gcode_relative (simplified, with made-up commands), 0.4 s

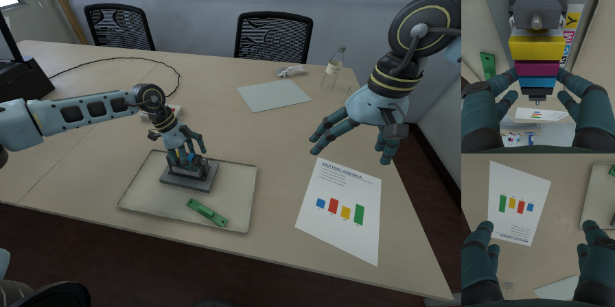R 451 -165 261, 0 0 -100, 0 100 0, 112, tips 19 -66 131, 19 66 131, -19 66 131, -19 -66 131. L 492 205 89, -2 -41 -91, 100 -5 0, 37, tips 18 25 131, 19 -27 131, -19 -37 131, -19 37 131. Base. Camera 131 16 555, 65 13 -75, 20 -98 0

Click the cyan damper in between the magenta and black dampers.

T1 G91 G1 X-0.3 Y0.0 Z0.1
T2 G91 G1 X-0.1 Y-0.2 Z-0.3 A0.0 B0.0 C0.0 S30.6
T2 M100 (thumb) -0.5 32.9 13.9
T2 M100 (index) 0.0 -49.4 29.8
T2 M100 (ring) 0.0 1.6 -0.4
